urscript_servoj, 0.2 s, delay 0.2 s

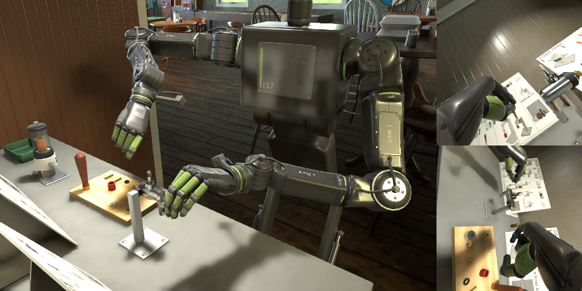R joints 105 82 -117 134 45 -48 21, 426 -294 991, 32 -29 -90, 75 66 5, 17, tips 17 25 107, 17 69 108, 7 43 74, -10 40 66, -21 39 60. L joints 32 18 -58 102 -48 -42 78, 564 -34 999, 81 -28 -51, -48 17 -86, 0, tips 15 -41 124, 21 -51 125, 4 -50 125, -12 -51 122, -28 -53 109. Torso joints 457. Base. Camera 979 357 1393, -76 -50 -42, -54 84 -2
servoj([1.8352, 1.4314, -2.0424, 2.3461, 0.7771, -0.8376, 0.3687]) # right
rq_move(211) # right
set_thumb([0.017, 0.025, 0.107]) # right
set_index([0.017, 0.069, 0.108]) # right
set_middle([0.007, 0.043, 0.074]) # right
set_ring([-0.010, 0.040, 0.066]) # right
set_little([-0.021, 0.039, 0.060]) # right
servoj([0.5563, 0.3225, -1.0199, 1.7881, -0.8444, -0.7306, 1.3633]) # left
rq_move(255) # left
set_thumb([0.015, -0.041, 0.124]) # left
set_index([0.021, -0.051, 0.125]) # left
set_middle([0.004, -0.050, 0.125]) # left
set_ring([-0.012, -0.051, 0.122]) # left
set_little([-0.028, -0.053, 0.109]) # left
set_torso([0.457])
set_base([0.000, 0.000, 0.0000])

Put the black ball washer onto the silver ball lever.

servoj([1.6983, 1.5691, -2.1020, 2.3078, 0.6017, -0.8193, 0.5173]) # right
rq_move(217) # right
set_thumb([0.017, 0.025, 0.106]) # right
set_index([0.017, 0.066, 0.108]) # right
set_little([-0.022, 0.039, 0.060]) # right
servoj([0.5566, 0.3226, -1.0194, 1.7862, -0.8448, -0.7296, 1.3647]) # left
set_thumb([0.016, -0.044, 0.123]) # left
set_index([0.021, -0.048, 0.125]) # left
set_base([0.000, 0.000, 0.0004])
